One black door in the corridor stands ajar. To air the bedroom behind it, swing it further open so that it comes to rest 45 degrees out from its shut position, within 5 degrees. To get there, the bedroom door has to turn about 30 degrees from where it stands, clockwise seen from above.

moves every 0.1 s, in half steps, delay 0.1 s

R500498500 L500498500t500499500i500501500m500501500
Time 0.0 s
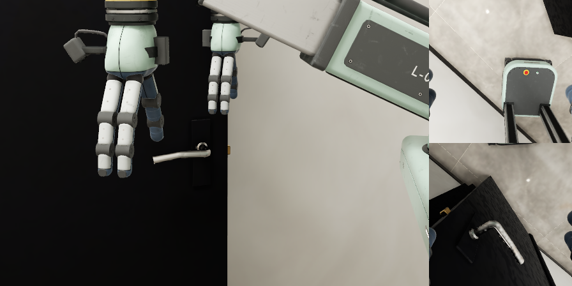C516 R505554516500600500478500402126t500425646i512574647m488574647e527503512 L475548413500600500521500598126t500575645i512426647m488426647e498497413

R504502501 L501500508t500488500i500512500m500512500
R513506504500502500500 L501500520502498500500i500512500m500512500
R526514510500504500500 L502502544506494501500t500489500i500511500m500511500
R542520517500506500500 L502504571510490500500t500493499i500511499m500511499
R555528527500508500500 L505506597512486500500t500494500i500511500m500511500
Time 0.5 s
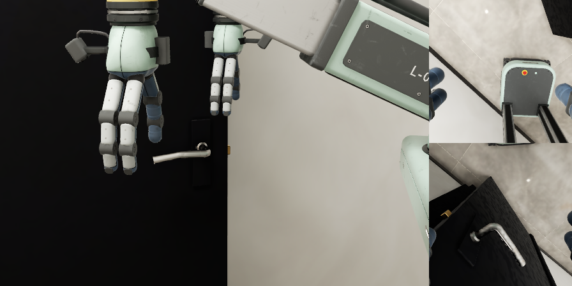C516 R508556517500600500477500403126t500425646i512574647m488574647e531505513 L476549419500600503519497598104t500561646i512441647m488441647e499498417

R567532535500512500500 L506508615514482500500t500494500i500511500m500511500
R569530547500516500500 L506510627516480501500t500494500i500512500m500512500
R565526558500520500500 L504512631516480501500t500493500i500512500m500512500
R557518569500524500500 L505514633518480501500t500492500i500512500m500512500
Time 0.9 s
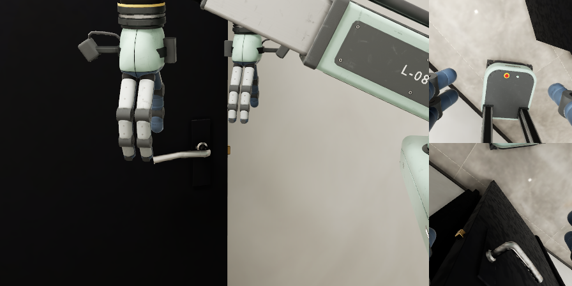C516 R518561523500600500470500405126t500425646i512574647m488574647e542510518 L476550436499600510510490599086t500555646i512453647m488453647e500500429

R550512579500526500500 L505516633518480501500t500491500i500510500m500510500
R545506584500528498500 L505518633518480501500t500491500i500505500m500505500
R541504586502528498500 L505520633518480501500t500491500i500504500m500504500
R541500584502528498500 L505520633518480501500t500491500
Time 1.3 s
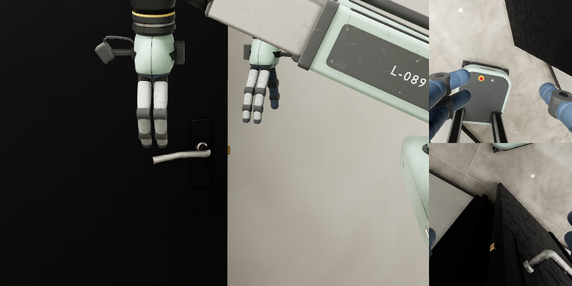C516 R528563538500600499454499411126t500425646i512574647m488574647e549512529 L477553462497598520497480598064t500544646i512463647m488463647e502503443

R541500582502526500500 L505522633519480503500t500501500i500503500m500503500
R541498574500524500500 L504526631519480503500t500495499i500507499m500507499
R538498565500522500500 L504530631519482503500t500496500i500501500m500501500
R531498551502518500500 L502536628518482501500t500491499i500504499m500504499
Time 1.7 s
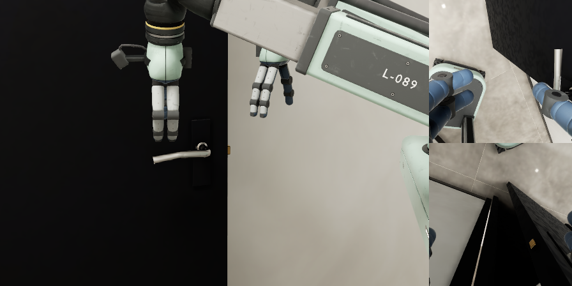C516 R534563549500600499443499418126t500425646i512574647m488574647e554512539 L478557482493596529487471595055t500540645i512468646m488468646e504508457

R523498537502514500500 L501540622516482501500t500498500i500497500m500497500
R514498522 L498546608516482501500
L497548590514484502500
L497546565512488500500
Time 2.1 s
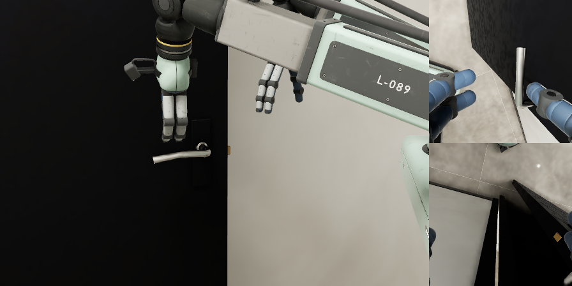C516 R538563556500600500437500423126t500425646i512574647m488574647e557512542 L478564502490593536477462590053t500536645i512466646m488466646e506516469

L497536541508492501500
L497524521506494501500
L497512509
hold
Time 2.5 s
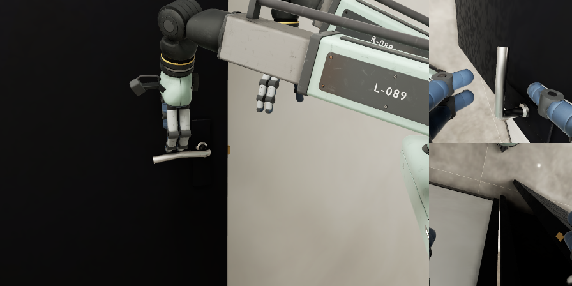C516 R538563556500600500437500423126t500425646i512574647m488574647e557512542 L478570510487591540473458587054t500536645i512466646m488466646e506521472

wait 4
L500498498
R500498498 L500496498
hold
hold
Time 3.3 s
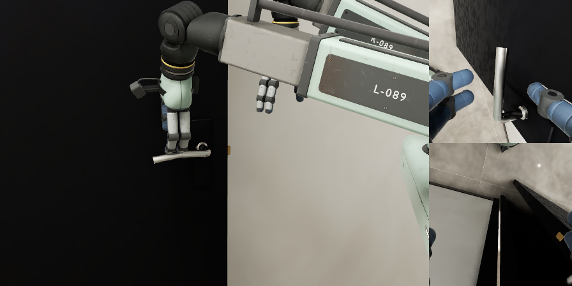C516 R538563556500600500437500423126t500425646i512574647m488574647e557512542 L478570510487591540473458586054t500536645i512466646m488466646e506521472

hold
L501510504t500495500i500505500m500505500
L500524512
L499538520t500495500
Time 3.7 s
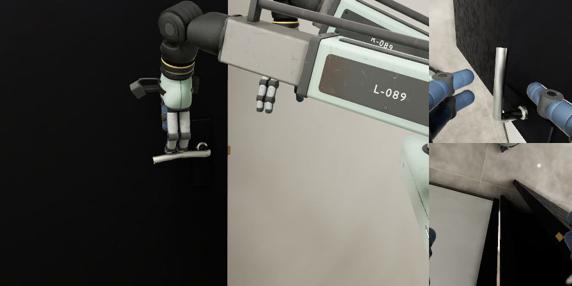C516 R538563556500600500437500423126t500425646i512574647m488574647e557512542 L478572510487591540473458586048t500533645i512468646m488468646e506522473

L498546525t500495500i500505500m500505500
L496550525t500495500i500504500m500504500
L496548521500502500500t500495500i500504500m500504500
L495538515t500495500i500504500m500504500
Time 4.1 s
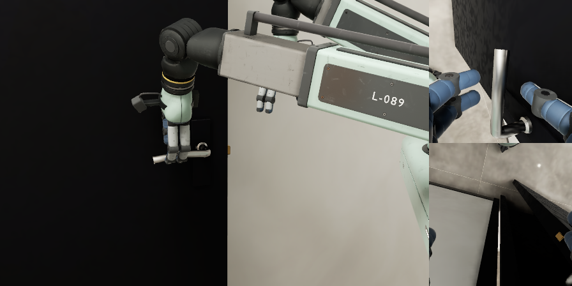C516 R538563556500600500437500423126t500425646i512574647m488574647e557512542 L477581515488591540473458586037t500527645i512473646m488473646e506528476

L496526511t500495500i500504500m500504500
Lt500495500i500504500m500504500
Lt500495500i500504500m500504500
Lt500495500i500504500m500504500
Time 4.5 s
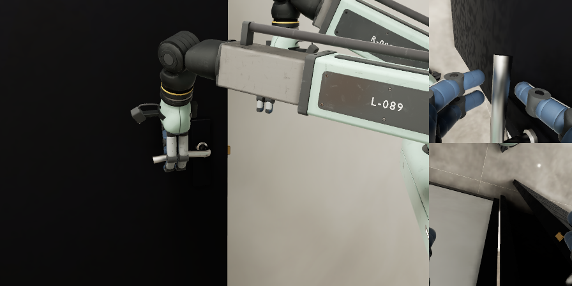C516 R538563556500600500437500423126t500425646i512574647m488574647e557512542 L477584516488591540473458587026t500521645i512478646m488478646e505531478

L500498500t500495500i500504500m500504500
Lt500495500i500504500m500504500
Lt500495500i500504500m500504500
Lt500495500i500504500m500504500
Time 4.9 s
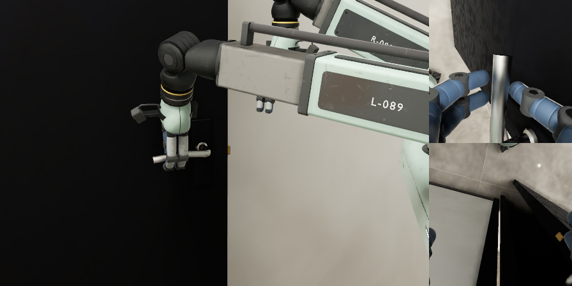C516 R538563556500600500437500423126t500425646i512574647m488574647e557512542 L477584516488591540473458587017t500516645i512482646m488482646e505531478

Lt500495500i500499500m500499500
Lt500495500
L501498496t500499500i500500501m500500501
L502498489500502500500t500496498i500505499m500505499
L504498475500504500500t500490495i500510497m500510497
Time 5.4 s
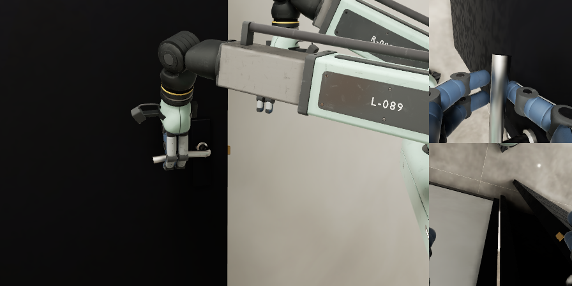C516 R538563556500600500437500423126t500425646i512574647m488574647e557512542 L477584516488591541473458587013t500512646i512482647m488482647e505531477

L507498460500508500500t500483491i500514495m500514495
L510498439500510500500t500483490i500512495m500512495
L513498423500514500500t500483491i500512495
L512496407500516500500i500513495
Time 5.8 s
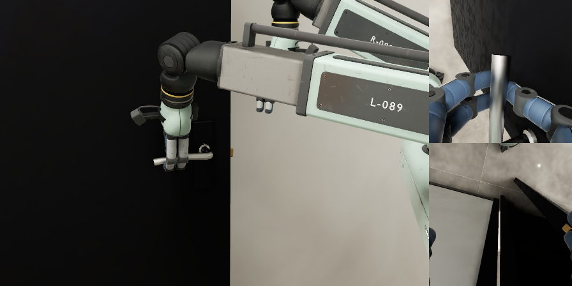C516 R538563556500600500437500423126t500425646i512574647m488574647e557512542 L478584510490591541477458588003t500508643i512487645m488490644e506532470

L511494397500518500500t500487494m500509497
L509492389500520500500i500514495
L507492385498520500500t500491496i500514494m500510496
L502492384498522500500i500515494
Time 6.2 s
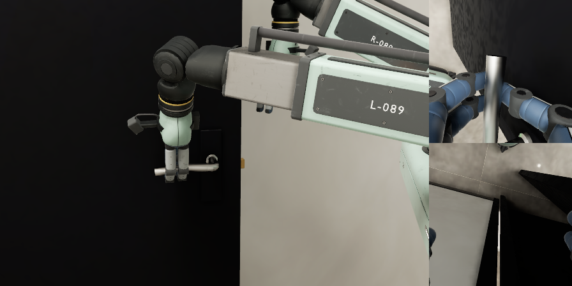C516 R538563556500600500437500423126t500425646i512574647m488574647e557512542 L480584493494591542487457589000t500504642i512488646m488491645e506532455

L498492383498522500500m500510496
L494492383500522500500t500490496m500510496
L490492382500522500500
L486492385500522500500
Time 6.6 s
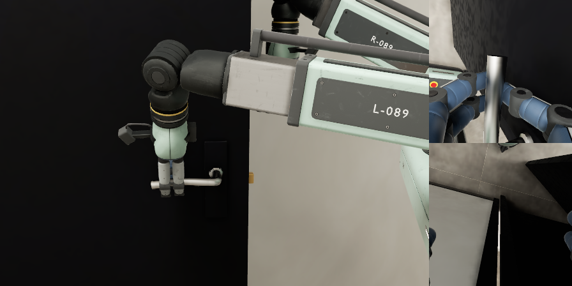C516 R538563556500600500437500423126t500425646i512574647m488574647e557512542 L480584472500591542499458591000t500504643i512488646m488491645e504532440

L485492387500520500500i500515493
L482492394498520500500
L479492400498518500500
L478490410498518500500
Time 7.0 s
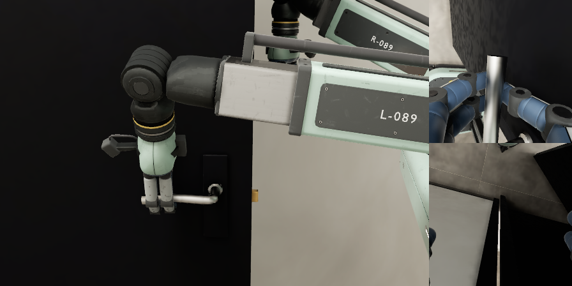C516 R538563555500600500437500423126t500425646i512574647m488574647e557512542 L478585456504591542508458590000t500503643i512488646m488491645e499532426

L478490421500516502500
L480490432500514502500
L482490444500512502500t500492495m500511495
L485490458
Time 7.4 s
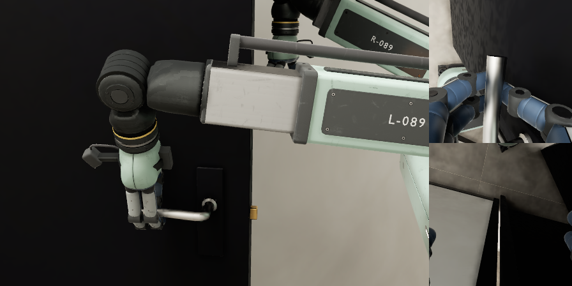C516 R538563555500600500437500423126t500425646i512574647m488574647e557512542 L475584442508591542517458589000t500503643i512488646m488491645e495532416

L487490470498506500500t500492496i500516493
L491490483498504500500
hold
hold
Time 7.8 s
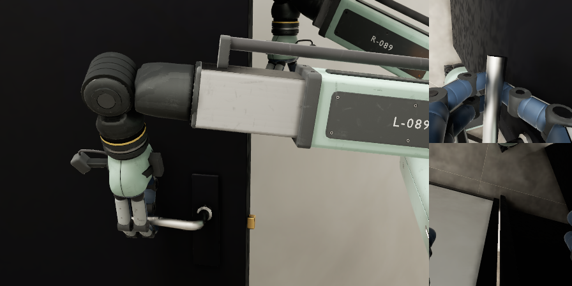C516 R538563555500600500437500423126t500425646i512574647m488574647e557512542 L474585438509591541519458589000t500503643i512489646m488492645e493532413

L496490499
Lt500492496
hold
Lt500494497i500512495m500508497
Lt500498499i500504498m500503499
Lt500501500i500499500m500499500
L496488499t500503500i500497500m500497500
L496488499t500505500i500496500m500496500
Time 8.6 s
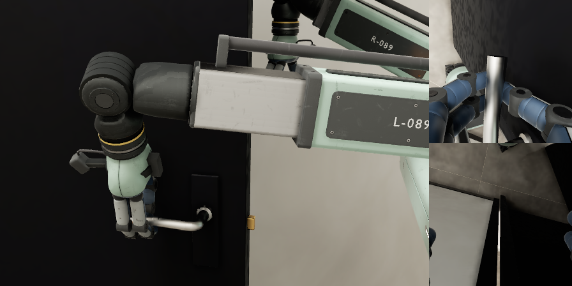C516 R538563555500600500437500423126t500425646i512574647m488574647e557512542 L473584437509591541519458589002t500505644i512485647m488489646e493532413

L498488498t500519501i500484500m500483500
L498490498t500530502i500475499m500468499
L500492498t500529501i500473498m500467498
L499492496i500484499m500482499
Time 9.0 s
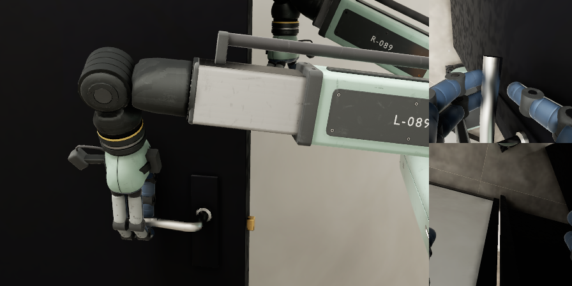C516 R538563555500600500437500423126t500425646i512574647m488574647e557512542 L473583437509591541520458589042t500527645i512468647m488468646e492530413

L499486494t500509500i500497500m500498500
L498478488m500505501
L496462478
L495448468
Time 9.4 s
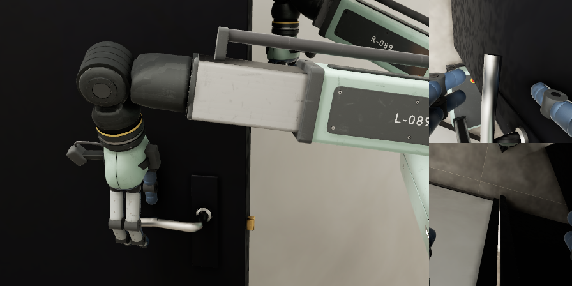C516 R538563555500600500437500423126t500425646i512574647m488574647e557512542 L473580436509591541520458589064t500540645i512460646m488459646e492528412

L490436453i500501500
L488432441
L484432430
L483438426
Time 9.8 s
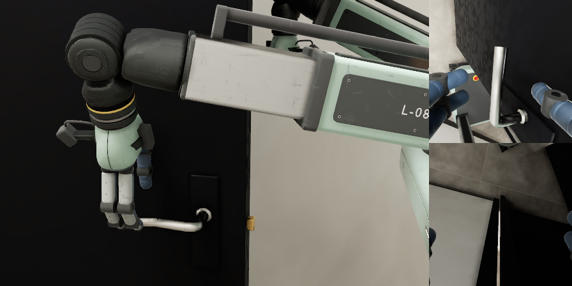C516 R538563555500600500437500423126t500425646i512574647m488574647e557512542 L471570428509591541520458589063t500540645i512460646m488460646e490519404

L485452436
L490466451
L495482472
hold
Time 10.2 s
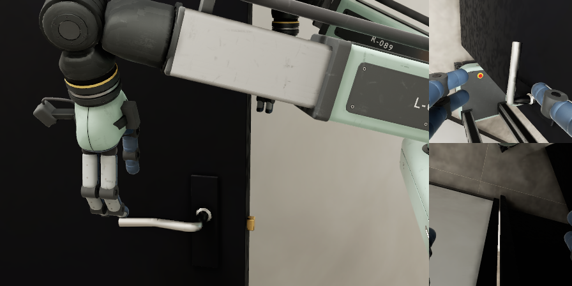C516 R538563555500600500437500423126t500425646i512574647m488574647e557512542 L469562418509591541520458589063t500540645i512460646m488460646e487513396

hold
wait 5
L498500502
hold
hold
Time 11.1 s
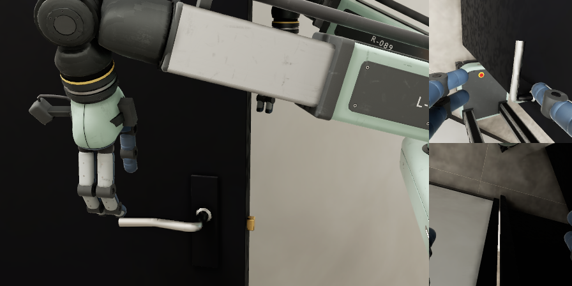C516 R538563555500600500437500423126t500425646i512574647m488574647e557512542 L468562417509591541520458589063t500540645i512460646m488460646e487513396

L500498500
hold
hold
hold
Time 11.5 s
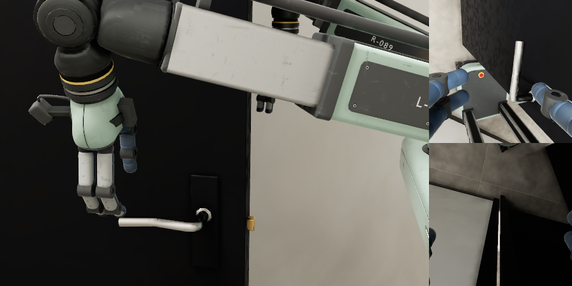C516 R538563555500600500437500423126t500425646i512574647m488574647e557512542 L468562417509591541520458589063t500540645i512460646m488460646e487513396

hold
hold
hold
hold
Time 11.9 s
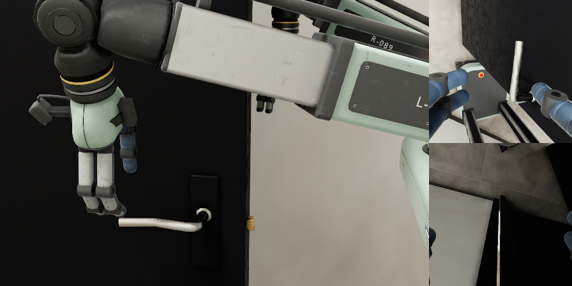C516 R538563555500600500437500423126t500425646i512574647m488574647e557512542 L468562417509591541520458589063t500540645i512460646m488460646e487513396

done
